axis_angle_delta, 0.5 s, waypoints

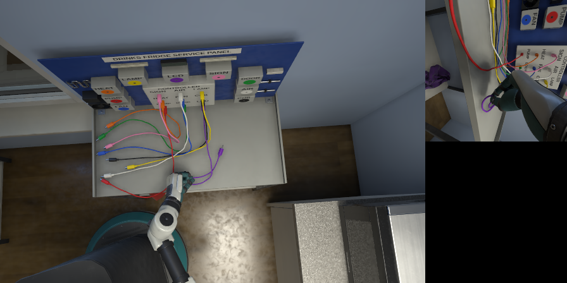R 289 -448 33, 9 -72 -69, 99 14 -2, 0, tips 16 42 124, 17 51 125, 6 45 63, -10 43 56, -22 42 51. Base. Camera 185 -498 1270, 17 -5 -98, -30 -95 0

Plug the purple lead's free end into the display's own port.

position: 1.0 6.1 0.3; rotation: 0.97 -0.23 -0.01 7.3; thumb: 0.2 2.0 -0.9; index: 0.3 -2.1 -1.0; middle: 0.0 0.0 0.1; ring: 0.0 0.0 0.0; little: 0.0 0.0 0.0
base: 0.0 0.0 0.0
